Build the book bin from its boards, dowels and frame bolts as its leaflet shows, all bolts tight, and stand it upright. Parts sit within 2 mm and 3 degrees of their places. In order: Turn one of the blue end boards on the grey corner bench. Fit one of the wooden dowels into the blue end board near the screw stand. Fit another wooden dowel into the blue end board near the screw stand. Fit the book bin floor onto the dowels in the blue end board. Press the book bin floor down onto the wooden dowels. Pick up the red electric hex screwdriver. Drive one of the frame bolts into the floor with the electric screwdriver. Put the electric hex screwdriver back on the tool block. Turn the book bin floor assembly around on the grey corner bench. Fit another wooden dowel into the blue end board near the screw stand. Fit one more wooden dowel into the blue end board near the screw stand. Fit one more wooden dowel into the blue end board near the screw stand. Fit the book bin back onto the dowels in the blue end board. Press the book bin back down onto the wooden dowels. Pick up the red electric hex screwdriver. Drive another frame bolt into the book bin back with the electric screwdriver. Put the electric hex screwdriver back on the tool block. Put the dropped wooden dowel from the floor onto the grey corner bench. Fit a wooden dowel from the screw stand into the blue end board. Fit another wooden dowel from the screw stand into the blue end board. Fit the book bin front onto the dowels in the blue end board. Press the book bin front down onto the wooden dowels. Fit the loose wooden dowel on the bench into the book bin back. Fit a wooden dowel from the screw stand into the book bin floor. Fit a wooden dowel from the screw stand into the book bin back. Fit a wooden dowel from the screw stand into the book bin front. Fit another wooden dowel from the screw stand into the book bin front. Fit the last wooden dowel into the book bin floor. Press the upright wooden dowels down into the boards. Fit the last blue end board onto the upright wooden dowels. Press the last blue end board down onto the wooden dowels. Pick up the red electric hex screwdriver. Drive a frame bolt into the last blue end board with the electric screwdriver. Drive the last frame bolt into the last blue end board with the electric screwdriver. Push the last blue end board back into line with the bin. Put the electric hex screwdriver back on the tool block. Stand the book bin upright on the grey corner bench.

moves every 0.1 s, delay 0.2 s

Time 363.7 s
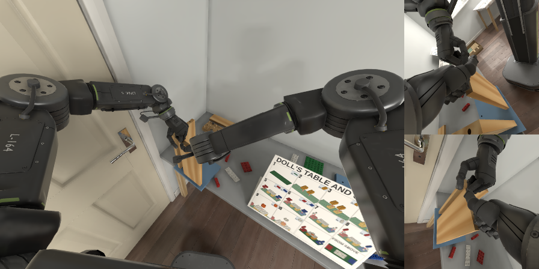C547 R496618331500600500482500598000t562572558i517535554m504534554r492532549l483531546e568539303 L477618349500600500417500556000t562427557i517465553m504466553r492468549l483469546e418544310

R501510498 L501509498
R501511498m501501500e501513502 L500511499500500500500m500500501
R501511499e503514501 L500511500m501499502
R501511500e504516501 L500511501m501499503e505505503
Rm500501501e503513501 L500510501m501498504
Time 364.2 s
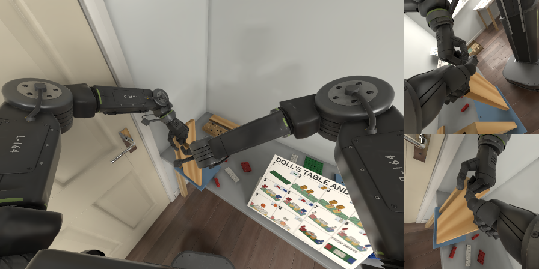C547 R496621331500600502482498598000t562572558i517535554m505534554r492532549l483531546e567542305 L478621349501600500417500556000t562427557i517465553m504467553r492468549l483469546e419547312

R502509500 Lm500497505
hold
Rm499500502 Lm499497504
Lm498497504
Rm498500502 L501509500
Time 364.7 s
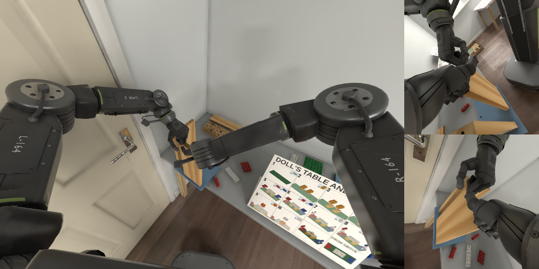C547 R496622332500600502482498598000t562572558i517535554m505534553r492532549l483531546e568545305 L477622350502600500417501556000t562427557i517465553m505466554r492468549l483469546e419547313

R501512500 L502512499m499498503
R501515500 L502515499m500499503
R501515500m501502503 L502516499500501502500m501500503
R502515500m502503503 L501515500m503501503
Rm503504503 L501515501m504501503
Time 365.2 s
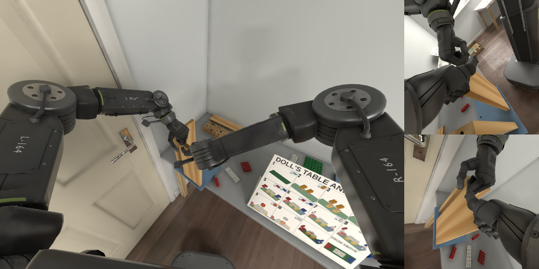C547 R496623332500600503482497598000t562572558i517535554m503533553r492532549l483531546e568546306 L478623350502600500417502556000t562427557i517465553m503466554r492468549l483469546e420548313

R502514501 L500515501
R502512501 L500516501m501498502
R502510501m500500501 L499517501m498496502
R501502503500500500500m498498500 L501502503500500500500m497494502
Rm497496499
Rm496496498
